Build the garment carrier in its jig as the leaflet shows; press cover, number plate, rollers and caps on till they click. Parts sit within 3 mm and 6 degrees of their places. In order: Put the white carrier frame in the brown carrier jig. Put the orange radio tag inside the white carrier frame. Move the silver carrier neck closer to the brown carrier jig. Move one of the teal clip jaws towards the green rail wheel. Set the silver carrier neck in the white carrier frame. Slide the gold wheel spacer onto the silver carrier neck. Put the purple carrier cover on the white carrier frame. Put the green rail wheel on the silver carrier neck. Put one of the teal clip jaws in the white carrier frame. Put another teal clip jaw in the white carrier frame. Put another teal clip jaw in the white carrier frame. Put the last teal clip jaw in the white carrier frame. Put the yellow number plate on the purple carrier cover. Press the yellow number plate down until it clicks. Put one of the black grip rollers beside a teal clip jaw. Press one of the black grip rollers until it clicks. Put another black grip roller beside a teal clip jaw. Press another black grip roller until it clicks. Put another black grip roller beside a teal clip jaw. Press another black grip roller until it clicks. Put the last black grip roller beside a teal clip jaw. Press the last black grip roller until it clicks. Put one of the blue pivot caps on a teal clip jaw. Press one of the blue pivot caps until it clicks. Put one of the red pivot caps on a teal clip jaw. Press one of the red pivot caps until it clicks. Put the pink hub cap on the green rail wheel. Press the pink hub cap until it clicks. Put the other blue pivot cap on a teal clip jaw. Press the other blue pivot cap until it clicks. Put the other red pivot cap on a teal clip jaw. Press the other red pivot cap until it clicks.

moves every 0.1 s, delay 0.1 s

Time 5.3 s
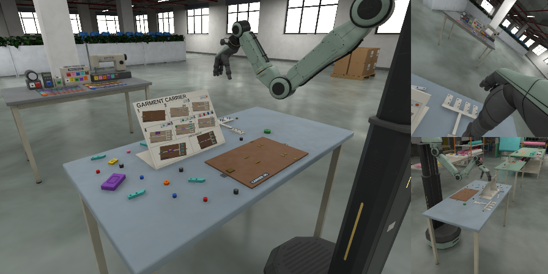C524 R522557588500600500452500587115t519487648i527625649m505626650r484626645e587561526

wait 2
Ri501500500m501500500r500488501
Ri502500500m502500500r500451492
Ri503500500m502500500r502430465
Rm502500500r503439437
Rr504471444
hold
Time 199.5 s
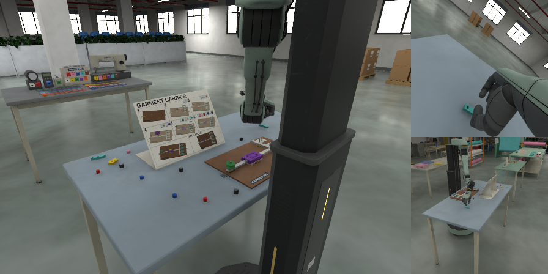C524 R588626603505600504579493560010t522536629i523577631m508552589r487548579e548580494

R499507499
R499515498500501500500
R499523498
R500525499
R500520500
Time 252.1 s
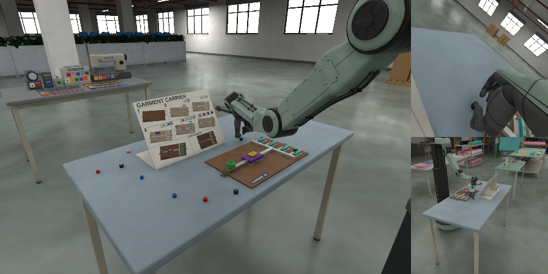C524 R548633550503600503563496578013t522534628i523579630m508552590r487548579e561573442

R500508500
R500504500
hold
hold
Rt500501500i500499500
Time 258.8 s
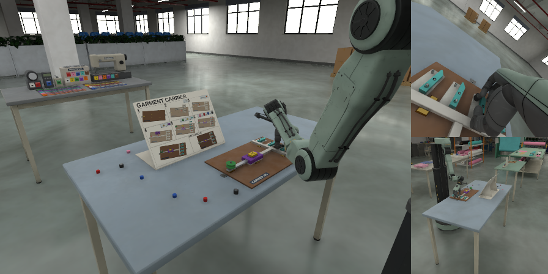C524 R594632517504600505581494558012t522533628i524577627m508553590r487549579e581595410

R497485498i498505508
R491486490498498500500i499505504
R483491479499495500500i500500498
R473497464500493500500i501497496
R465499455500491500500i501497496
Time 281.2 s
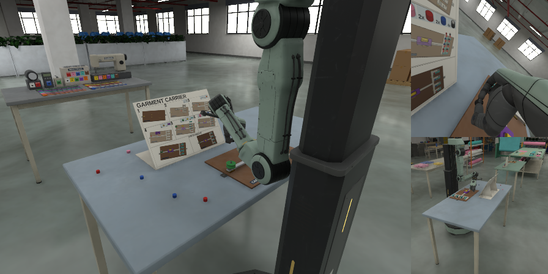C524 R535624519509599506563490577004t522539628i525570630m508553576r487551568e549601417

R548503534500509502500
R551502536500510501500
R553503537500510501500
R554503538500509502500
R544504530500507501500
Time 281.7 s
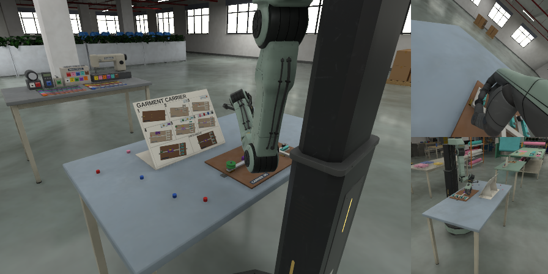C524 R561626538505600502576495565004t522539628i525570630m508553576r487551568e545600433

R526506517501505500500
R511506507
hold
R501501500
hold
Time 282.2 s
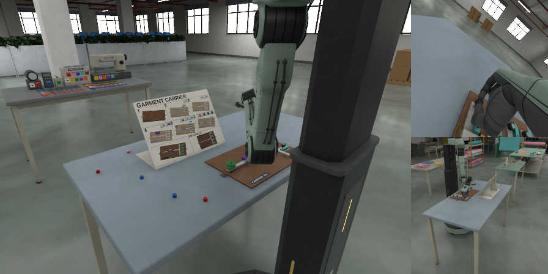C524 R574629546503600502581496559004t522539628i525570630m508553576r487551568e547599442

hold
hold
R500502499
R501505499
R501506500
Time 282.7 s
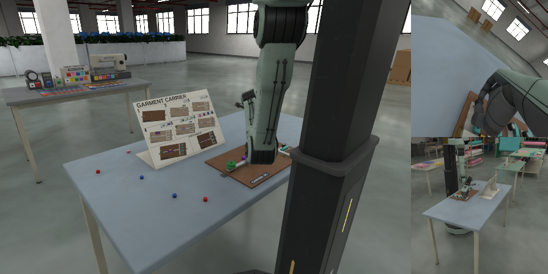C524 R574629546503600503581496559004t522539628i525570630m508553576r487551568e547599441

R500506500
R500506500
R500506500
R500505500
R500504500
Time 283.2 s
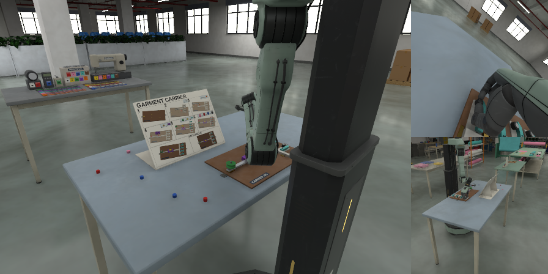C524 R575633546503600503581496559004t522539628i525570630m508553576r487551568e547599440

R500502500
R500501500
hold
hold
R500499500t501503499i500496499m500501499r500501499
R500498500t500501500i500499500m500501500r500501500
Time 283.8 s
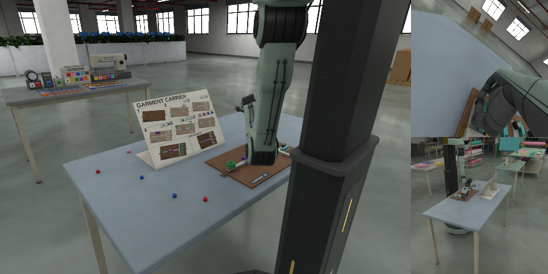C524 R575634546503600503581496559004t522539628i525570630m508553576r487551568e547599440

Rt500499500i500501500m500499500r500499500
Rm500499501r500499501
Ri500501499
Rt500499500
Rt500496500i500503500
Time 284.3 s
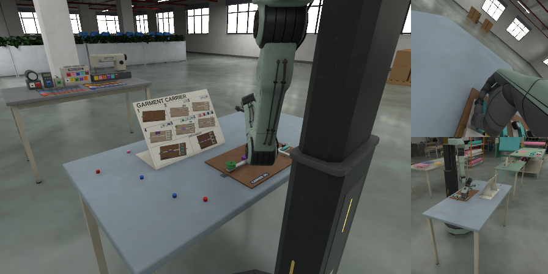C524 R575634546503600503581496559006t522537628i524571631m508553577r487551568e547599440

R500499500t500493501i499508500m500500504r500499503
R500495500t500495500i499507500m500500507r500499506
R500492500t500499500m500499508r500498508
R499491499t500502500m500500507r500499507
R497493497m499500506r500499505
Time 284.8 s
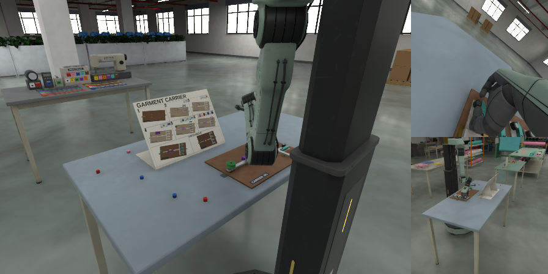C524 R575632546503600503581496559015t522531628i523579630m508553583r487549574e547599440

R493496492
R491500488r500500502
R493503491m500500501
R497505497
R500508500
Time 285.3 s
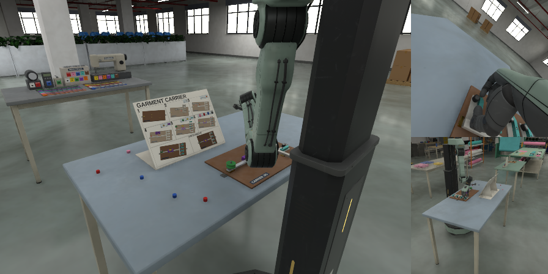C524 R571630542504600503581495559013t522533629i523579630m508552589r487548580e546600437

R501511500
R500513499
R499515499i499502503
R498514499
Ri499503506
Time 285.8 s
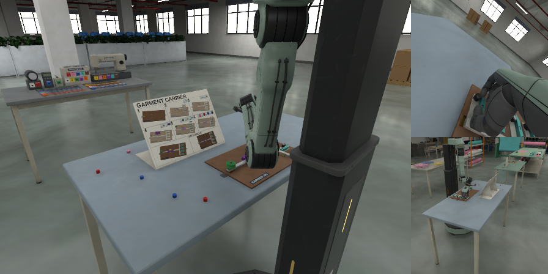C524 R572633543504600505581494559012t522533629i524577626m508552589r487549580e546600436

Ri499503507
Ri499504507
R498510499t500502500i499504506
R498497499t500501500i499503504
R497482499t500503499i499500502m500500499r500500499
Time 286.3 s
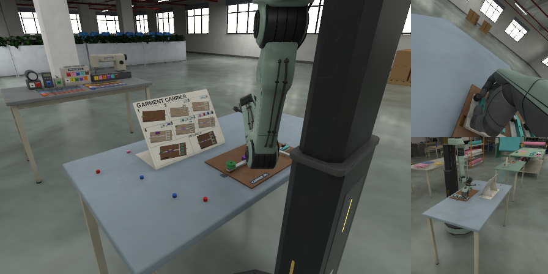C524 R572632543504600505581494559012t522534629i524578629m508552589r487549580e546600436

R495473499t500505498i500496498m500500496r500500496
R488471498499498500500i501495498
R468479494500495500500t500499501i500500501m500500502r500500501
R449487490500493500500m500500503
R442494487500491500500r500500503
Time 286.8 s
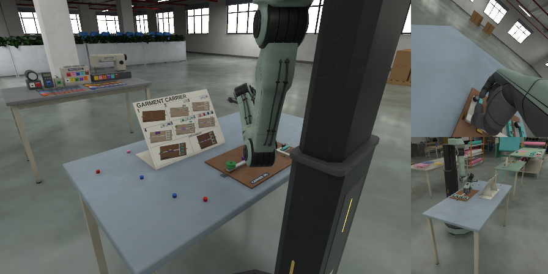C524 R561620541504600504578495563007t522538628i524576630m508552588r487548578e545600438

R441498484500490501500m500500501
R442499479500489501500
R444500474500489501500
R447501469500488501500
R449501465500487501500
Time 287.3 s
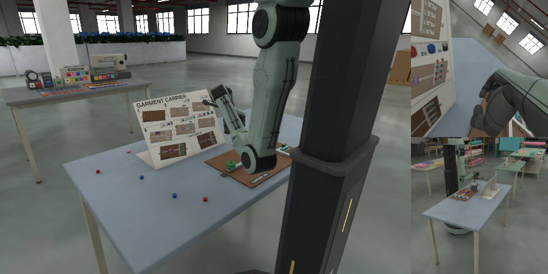C524 R530619529503600505564494576010t522535629i523578631m508552589r487549580e543600430

R453501461500486502500
R456501458499486502500
R459501456499486501500
R461500455499486501500
R463501456499486501500
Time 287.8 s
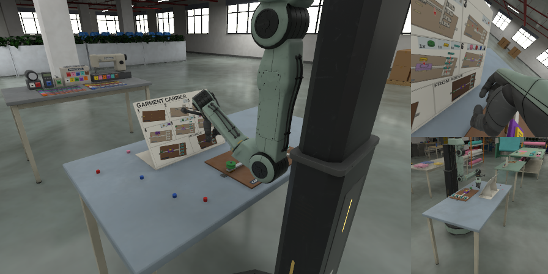C524 R505619507502600507542493590010t522535629i523578631m508552589r487549580e549601419

R464501457499486501500
R462501457498486501500
R461501458498486501500
R457501459499486501500
R454501461498486500500
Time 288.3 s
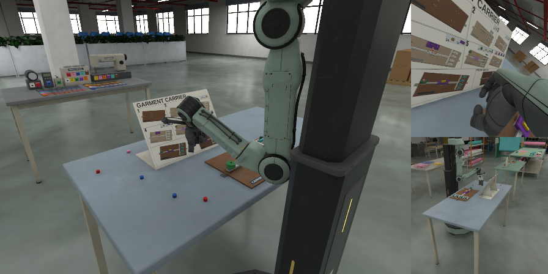C524 R484619483500600507517493598010t522535629i523578631m508552589r487549580e555600418

R450500464498486500500
R447500467498487501500
R445501471498488501500
R444503476499488500500
R444510479499489500500
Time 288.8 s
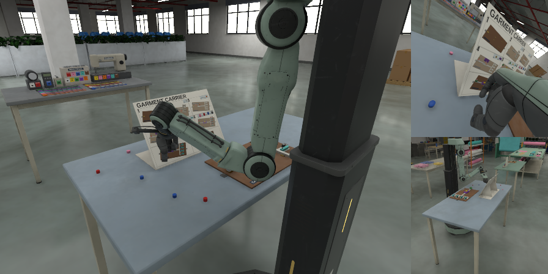C524 R455619465499600505493495600010t522535629i523578631m508552589r487549580e542601423

R447521482499490500500
R461528488499493500500
R480529494499497501500
R493522498
hold
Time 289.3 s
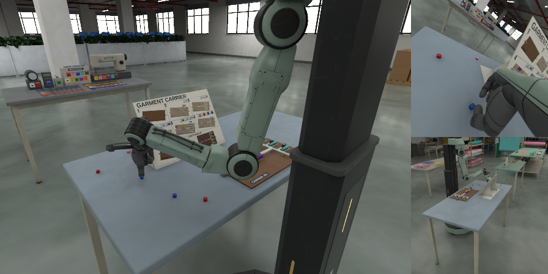C524 R435631458500600504481496598010t522535629i523578631m508552589r487549580e528599423

R500502501500499501500
hold
hold
R500505500
R499512500
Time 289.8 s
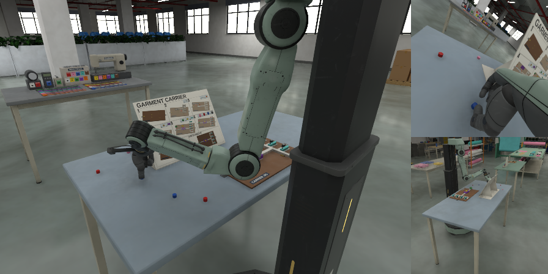C524 R435633458499600504480496598010t522535629i523578631m508552589r487549580e529599423

R499514500
R499511500
R500507500
hold
hold
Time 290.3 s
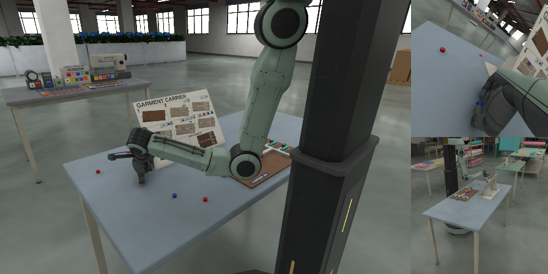C524 R435638458499600504480496598010t522535629i523578631m508552589r487549580e530600423

Rt500502500i500498500
Rt500505500i501495500
hold
Ri501495500
Ri500495500
Ri500495500
Rt500498499i500499499
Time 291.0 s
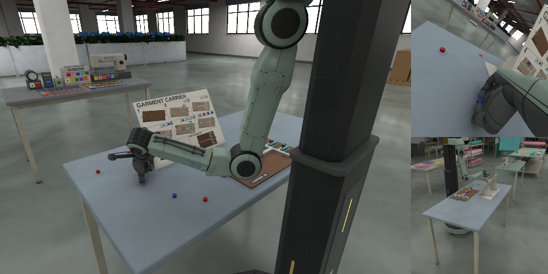C524 R435638458499600504480496598003t523540629i524572631m508552589r487549580e530600423

Rt500501498i500498498m500500498r500500498
R500497500t501503497i501497497m500500496r500500496
R500485500
R502470502t501504499i501496499m500500496r500500496
R510456507499501499500m500500496r500500497
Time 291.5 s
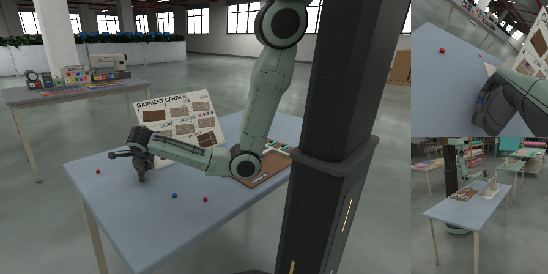C524 R435636458499600504480496598002t523540627i525570629m508552586r487549576e529599423

R520449513t500504500m500500496r500500497
R533456521i500495498m500500496r500501497
R545469529500501498500t500505499m500500496r500501497
R552483533499502498500m500500496r500501497
R554494533
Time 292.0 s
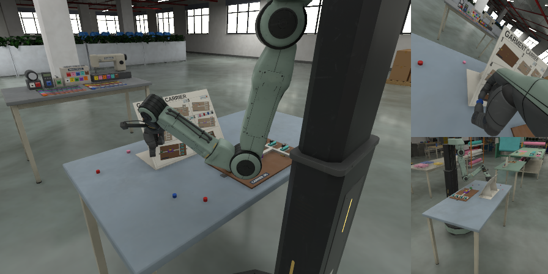C524 R449613467500600503481497598001t522540628i524569630m508552580r487549571e532600424

R552499532500501499500m500501498r500501497
R550500531500501499500
R546501530
R542501528i501495498m500501499r500501499
R540500526500500499500
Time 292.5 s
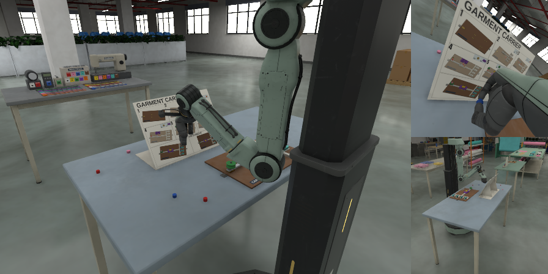C524 R477611484501600501483499599002t522540628i524569630m508553577r487551568e550601421

R538500525
R536501525
R536501524501500500500
R536500523501499500500
R535500522
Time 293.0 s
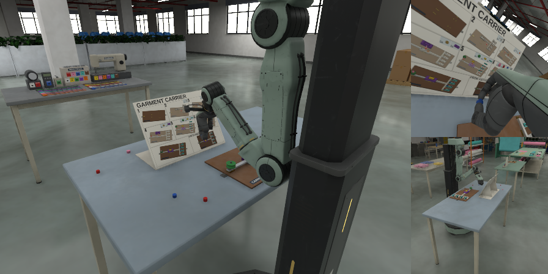C524 R498611498501600500482500598002t522540628i524569631m508554576r487551567e554600413

R535500521500500500500
R536500520500499500500
R537500519
R538500518501499500500
R538500516
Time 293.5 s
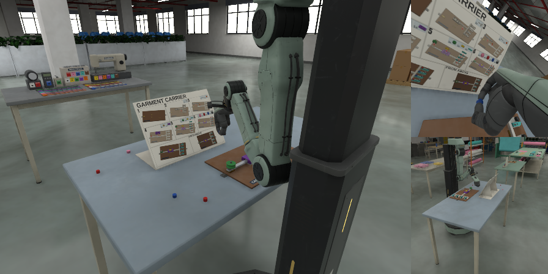C524 R518611510500600500480500598002t522540628i524569631m508554576r487551567e549600412

R540500514501499500500
R541501513
R542500510500499499500
R544500507500499499500
R546500505500499500500
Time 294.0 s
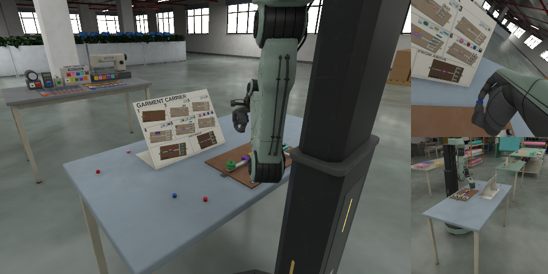C524 R540611518499600501478499597002t522540628i524569631m508554576r487551567e546601417

R547500501501498500500
R548501498
R550502495501499499500
R551505492
R551510490501499499500
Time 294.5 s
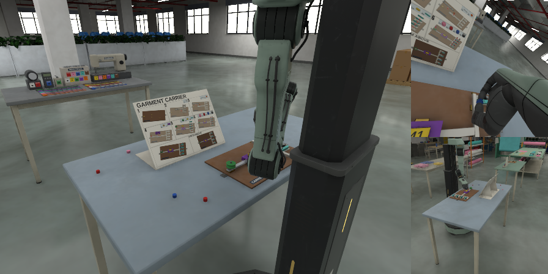C524 R567612518498600502475497597002t522540628i524569631m508554576r487551567e547601424

R550521487500498499500
R543531487500499499500
R526533492
R510528497500500499500
R501515499
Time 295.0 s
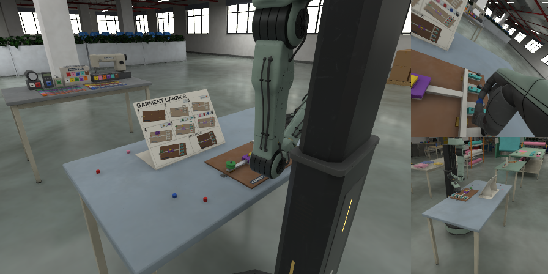C524 R591624512498600504473496596002t522540628i524569631m508554576r487551567e549601425

R499504500
R499500500500500499500
R500500500
R500501500
R500503500
